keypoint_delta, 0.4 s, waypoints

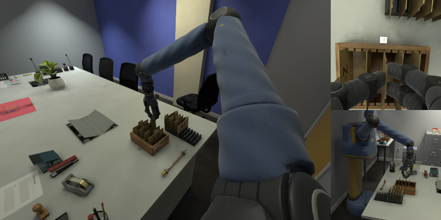R -91 544 792, 8 100 0, 75 -6 -66, 0, tips 0 -9 176, 15 8 177, -15 9 177. Base. Head -44 31. Camera 1489, 0 52 86, 100 0 0

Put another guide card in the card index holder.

R507533509490500495497500489t500527484i500478489m500479490 B500500500 E500500
